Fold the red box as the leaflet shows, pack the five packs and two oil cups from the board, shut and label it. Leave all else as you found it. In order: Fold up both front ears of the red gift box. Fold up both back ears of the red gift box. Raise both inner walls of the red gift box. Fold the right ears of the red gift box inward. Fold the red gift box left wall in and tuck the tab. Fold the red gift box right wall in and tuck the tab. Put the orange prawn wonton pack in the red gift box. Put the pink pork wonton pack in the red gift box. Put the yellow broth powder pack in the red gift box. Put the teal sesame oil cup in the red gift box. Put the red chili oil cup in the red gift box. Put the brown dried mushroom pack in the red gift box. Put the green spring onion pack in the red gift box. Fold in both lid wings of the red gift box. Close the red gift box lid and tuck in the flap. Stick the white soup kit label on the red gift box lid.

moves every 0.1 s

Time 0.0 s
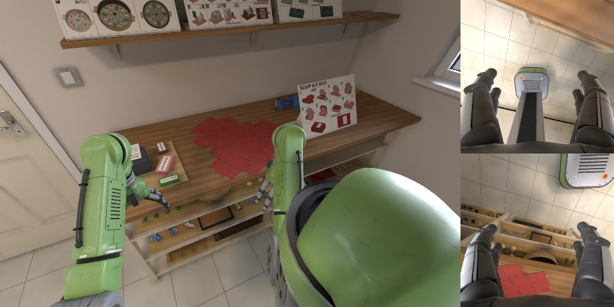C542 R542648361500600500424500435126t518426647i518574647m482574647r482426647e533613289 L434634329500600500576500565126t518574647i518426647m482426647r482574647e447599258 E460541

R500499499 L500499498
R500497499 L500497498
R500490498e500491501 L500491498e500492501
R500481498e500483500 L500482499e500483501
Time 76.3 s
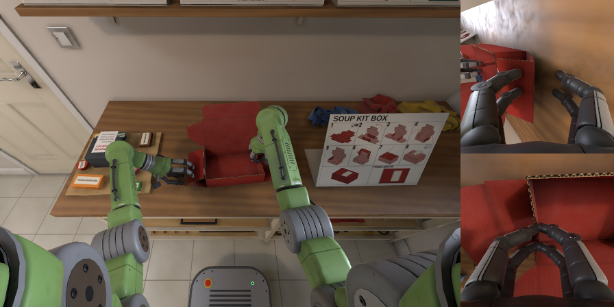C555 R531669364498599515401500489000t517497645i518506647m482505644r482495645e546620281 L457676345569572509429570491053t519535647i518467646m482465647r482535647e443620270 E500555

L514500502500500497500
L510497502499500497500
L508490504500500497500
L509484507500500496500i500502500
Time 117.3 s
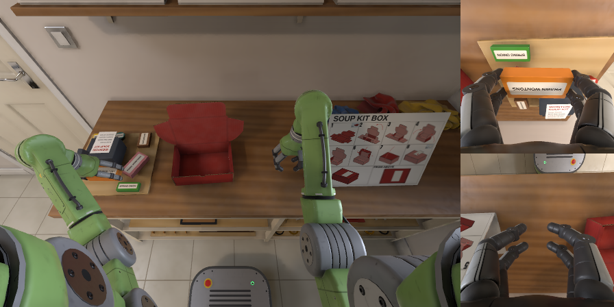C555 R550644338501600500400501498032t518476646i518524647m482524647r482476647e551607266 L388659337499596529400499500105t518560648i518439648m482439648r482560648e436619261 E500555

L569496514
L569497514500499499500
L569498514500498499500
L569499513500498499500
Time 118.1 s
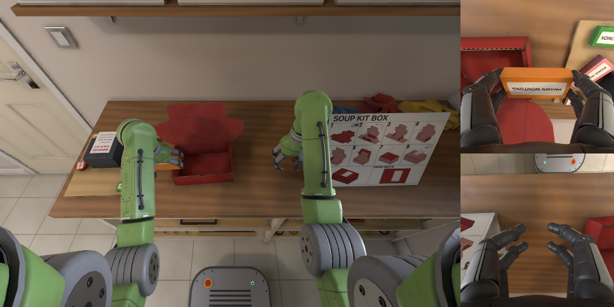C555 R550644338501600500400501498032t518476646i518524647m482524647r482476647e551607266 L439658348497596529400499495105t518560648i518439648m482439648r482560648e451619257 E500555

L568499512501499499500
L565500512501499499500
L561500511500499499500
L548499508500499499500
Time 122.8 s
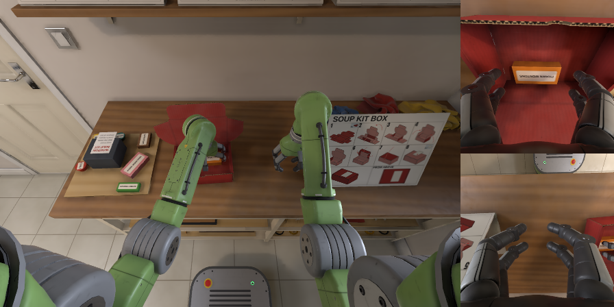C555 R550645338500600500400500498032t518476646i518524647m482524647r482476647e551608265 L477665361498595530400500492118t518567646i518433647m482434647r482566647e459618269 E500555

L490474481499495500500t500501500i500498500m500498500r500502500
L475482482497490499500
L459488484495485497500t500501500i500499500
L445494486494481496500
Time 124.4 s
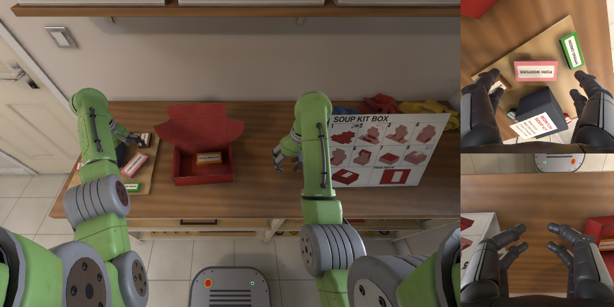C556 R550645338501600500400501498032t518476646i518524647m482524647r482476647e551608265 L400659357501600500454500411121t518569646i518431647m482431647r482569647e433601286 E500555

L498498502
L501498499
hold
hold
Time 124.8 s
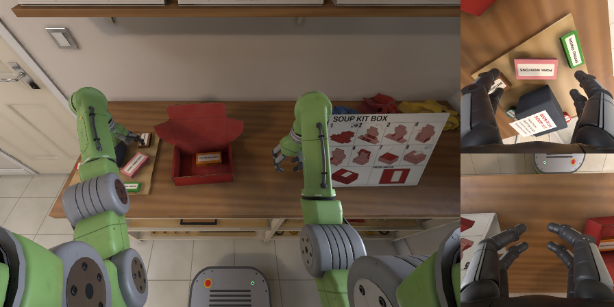C555 R550645338501600500400501498032t518476646i518524647m482524647r482476647e551608265 L400658358500600500454500411121t518569646i518431647m482431647r482569647e431601288 E500555

hold
L501500500
L502500500
hold
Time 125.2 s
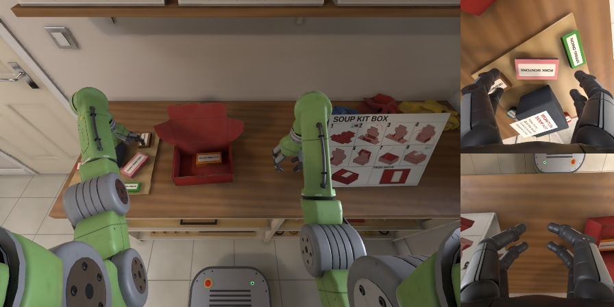C555 R550645338501600500400501498032t518476646i518524647m482524647r482476647e551608265 L400659358500600500454500411121t518569646i518431647m482431647r482569647e432601287 E500555

L501499499
hold
hold
L500508501500499500500
L500518502
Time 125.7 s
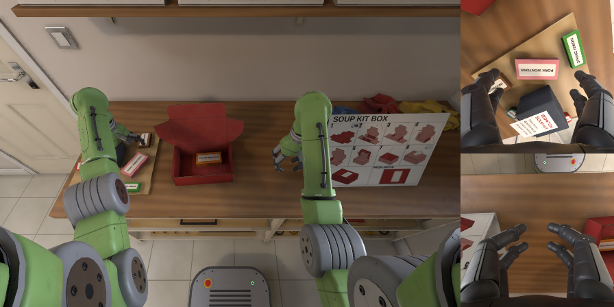C555 R550645338501600500400501498032t518476646i518524647m482524647r482476647e551608265 L400660359500600500454500411121t518569646i518431647m482431647r482569647e432601288 E500555

L500529502500499500500
L500534501
L501535500
L501531499
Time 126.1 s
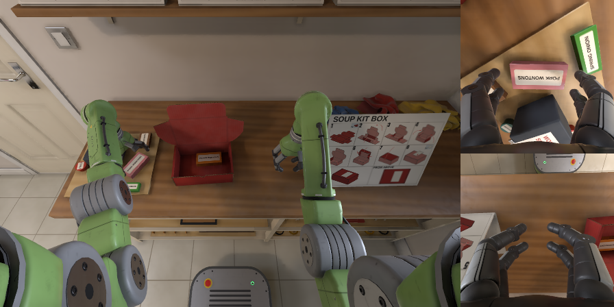C555 R550645338501600500400501498032t518476646i518524647m482524647r482476647e551608265 L400673359500600500455500411121t518569646i518431647m482431647r482568647e431606289 E500555

L501523498
L500513498
L500505499
L501501499
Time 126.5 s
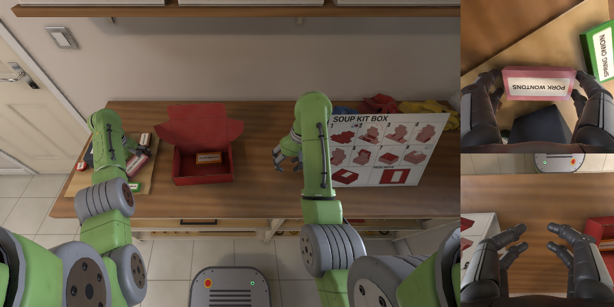C555 R550645338501600500400501498032t518476646i518524647m482524647r482476647e551608265 L400680359500600500455500411121t518569646i518431647m482431647r482568647e431609289 E500555

hold
Lt500496500i500503500m500503500r500498500
Lt500494500i500508500m500509500r500492500
Li500510500m500510500r500490500
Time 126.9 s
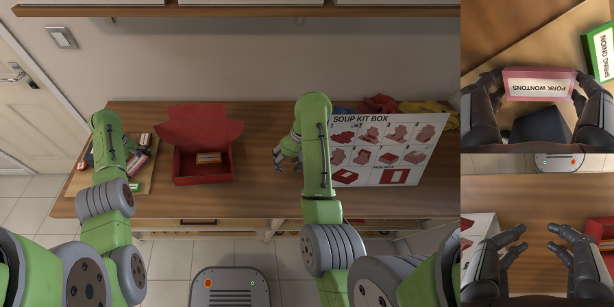C555 R550645338501600500400501498032t518476646i518524647m482524647r482476647e551608265 L400680359500600500455500411114t518565646i518435647m482436647r482565647e431609289 E500555

Lt500500501i500504500m500505500r500496500
Lt500503500m500501500r500500499
Lt500496502i500508502m500509502r500491502
Lt500489502i500517502m500518502r500482503
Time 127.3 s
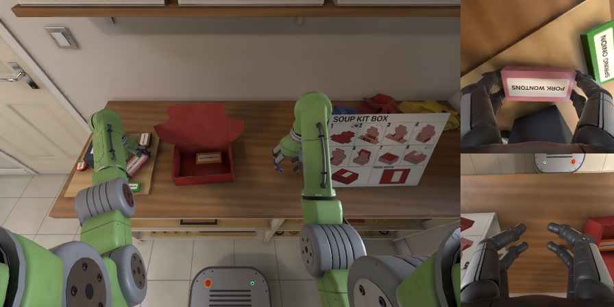C555 R550645338501600500400501498032t518476646i518524647m482524647r482476647e551608265 L400680359500600500455500411107t518563648i518440647m482440647r482562646e431609289 E500555

Lt500485502i500523501m500524501r500475502
hold
Li500522501
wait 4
L500498498
hold
hold
L501498499
hold
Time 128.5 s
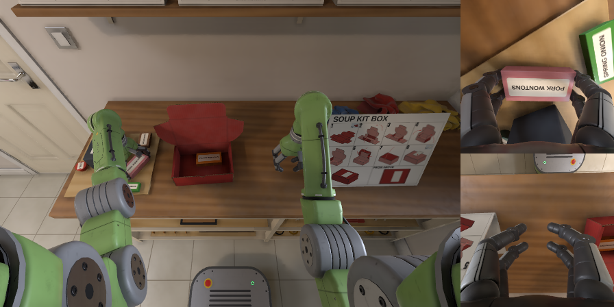C555 R550645338501600500400501498032t518476646i518524647m482524647r482476647e551608265 L400680359500600500455500411105t518562648i518441647m482441647r482562647e431609289 E500555

L501497499
L501493499
L501487499
L501476499
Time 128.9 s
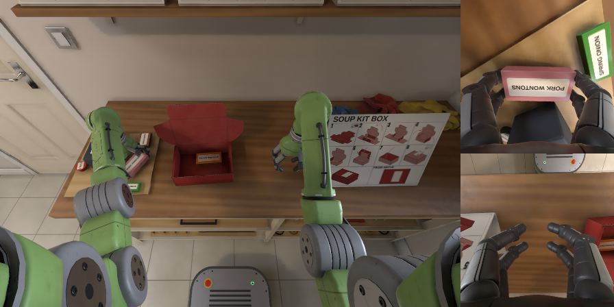C556 R550645338501600500400501498032t518476646i518524647m482524647r482476647e551608265 L400677359500600500455500411105t518562648i518441647m482441647r482562647e432608288 E500555

L502465497
L508460492500503500500
L517463484500507500500
L530473475499511500500
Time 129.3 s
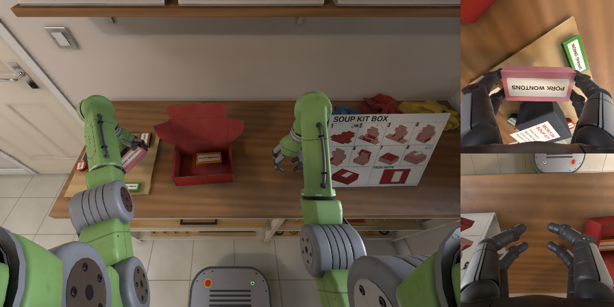C556 R550645338501600500400501498032t518476646i518524647m482524647r482476647e551608265 L403663356500600501451501413105t518562648i518441647m482441647r482562647e434604284 E500555

L540483469499515500500
L549491473499519499500
L554496481499521499500
L559500493499522499500
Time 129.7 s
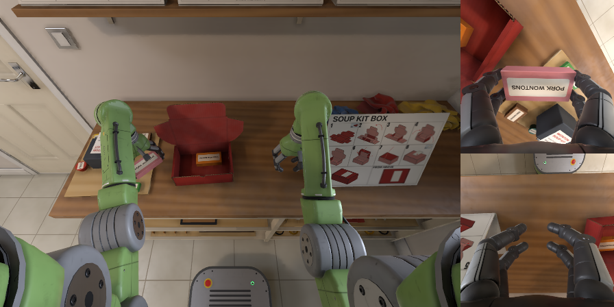C555 R550645338501600500400501498032t518476646i518524647m482524647r482476647e551608266 L421658347499600501431500427105t518562648i518441647m482441647r482562647e443605273 E500555

L561502502499523500500
L562502507499523500500
L563502507499523499500
L563502506499523499500
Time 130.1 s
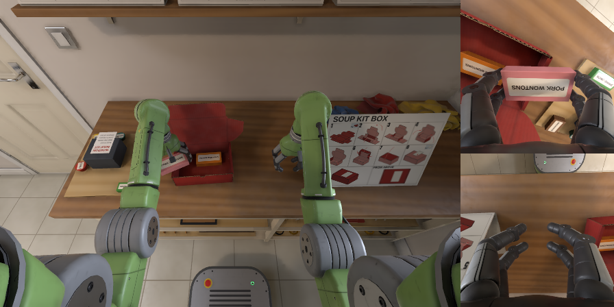C555 R550645338501600500400501498032t518476646i518524647m482524647r482476647e551608265 L446659349499600500412499453105t518562648i518441647m482441647r482562647e451605272 E500555

L562502505500523499500
L560501506500522499500
L555501505500520499500
L543501504500515499500
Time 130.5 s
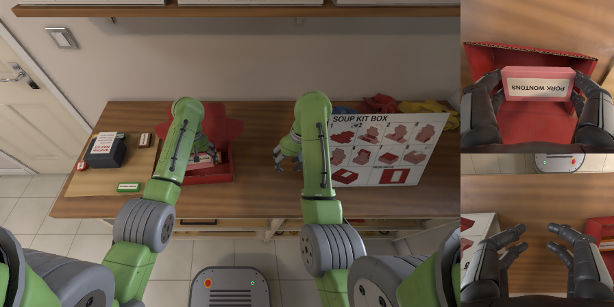C555 R550645338501600500400501498032t518476646i518524647m482524647r482476647e551608265 L473660352499600500401499485105t518562648i518441647m482441647r482562647e458605276 E500555

L528501503500510499500
L514500501500506499500
hold
hold
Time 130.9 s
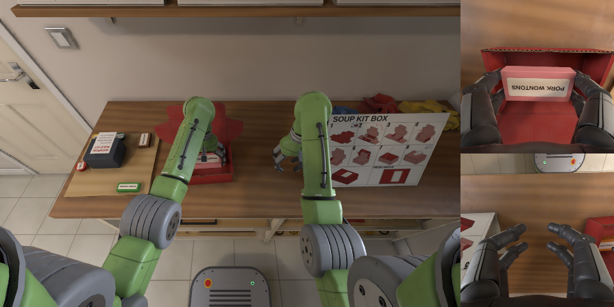C556 R550645338500600500400500498032t518476646i518524647m482524647r482476647e550608265 L478661353500600499400499492105t518562648i518441647m482441647r482562647e461605278 E500555

hold
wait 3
L499499499
hold
L499499499
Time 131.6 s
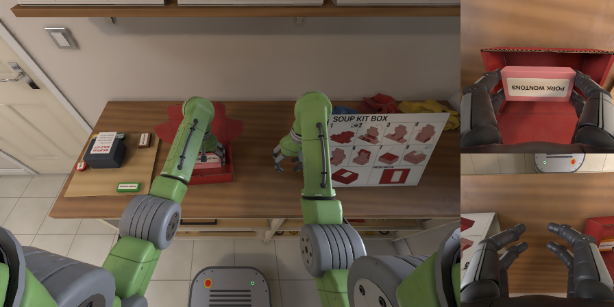C555 R550645338500600500400500498032t518476646i518524647m482524647r482476647e551608265 L478661353500600500400500492105t518562648i518441647m482441647r482562647e461605278 E500555

hold
hold
L499506499
L498513499
L497521498
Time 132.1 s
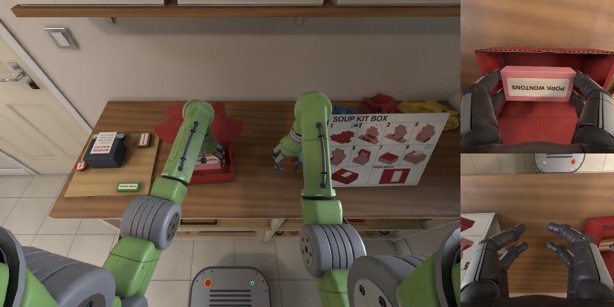C555 R550645338500600500400500498032t518476646i518524647m482524647r482476647e551608265 L477665353500600500400500492105t518562648i518441647m482441647r482562647e460606278 E500555

L497526499501500500500
L497529498
L499528499
L500525499
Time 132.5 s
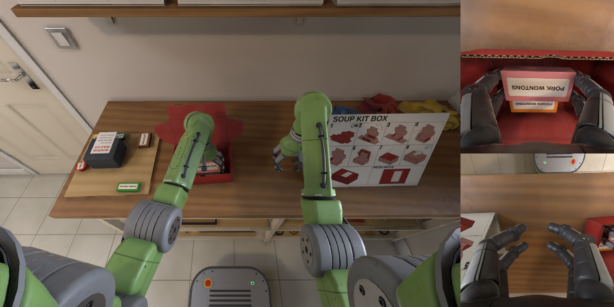C555 R550645338501600500400501498032t518476646i518524647m482524647r482476647e551608265 L477675353500600500400500492105t518562648i518441647m482441647r482562647e460612277 E500555

L500520499
L500513499
L500508499t500490501i500517501m500518501r500483502
Lt500497501i500506501m500506501r500494501
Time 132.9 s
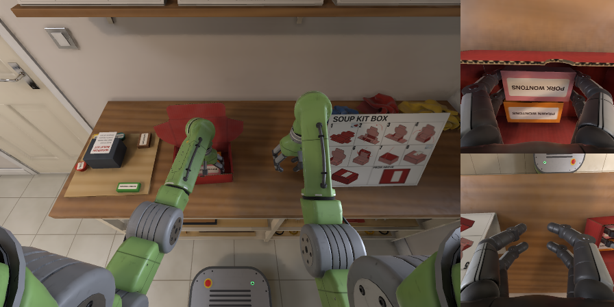C555 R550645338501600500400501498032t518476646i518524647m482524647r482476647e551608265 L477682353500600500400500492105t518562647i518441647m482441647r482562647e460614277 E500555

L499501498t500501500i500499500m500499500r500501500
Lt500501500i500499500m500499500r500501500
Lt500501500i500498500m500498500r500501500
Lt500502500i500498500m500498500r500502500
Lt500504500i500496500m500496500r500504500
L500499499t500503500m500496500r500503500
Lt500501500i500497500m500497500r500501500
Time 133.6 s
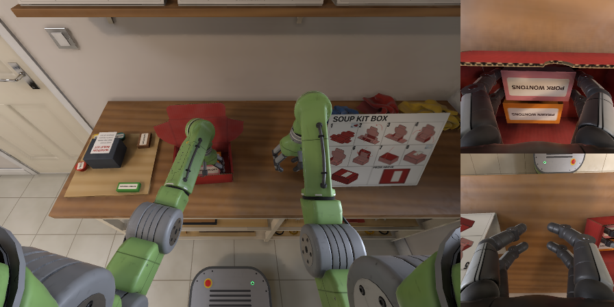C555 R550645338500600500400500498032t518476646i518524647m482524647r482476647e551608265 L477682353500600500400500492115t518567647i518436647m482436647r482567646e460614277 E500555

Lm500498500
Li500499500
Lt500499499
Li500499500
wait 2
L500494499
L500488499
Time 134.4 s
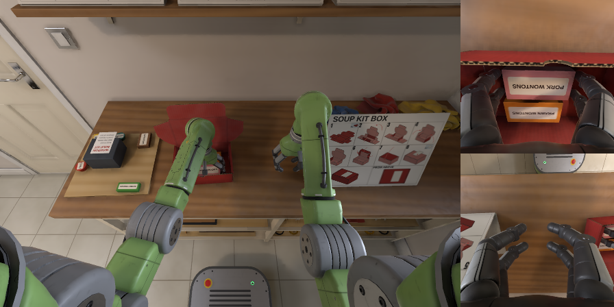C555 R550645338500600500400500498032t518476646i518524647m482524647r482476647e551608265 L477681353500600500400500492118t518567646i518433647m482433647r482567646e460614277 E500555

L500479499
L500472499
L500466499
L500465498
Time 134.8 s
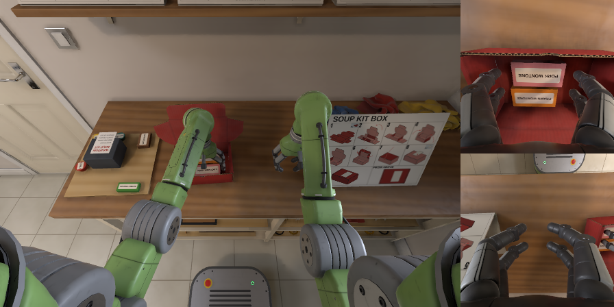C555 R550645338500600500400500498032t518476646i518524647m482524647r482476647e551608265 L477669353500600501400500492118t518567646i518433647m482433647r482567646e460610277 E500555

L500466495
L500467489e500490496
L501470480e499497488
L502475472e498501482
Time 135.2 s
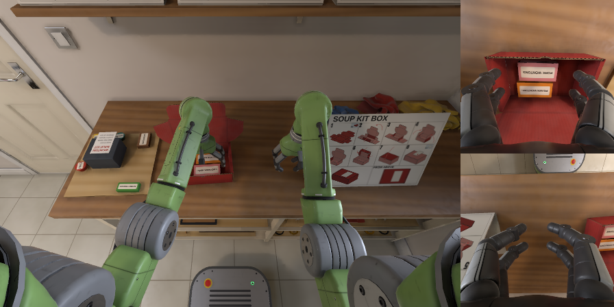C556 R550645338500600500400500498032t518476646i518524647m482524647r482476647e551607265 L477656347500600501400500492118t518567646i518433647m482433647r482567646e460606273 E500555

L502482472e498503483
L501488478e499503488
L500495488
hold
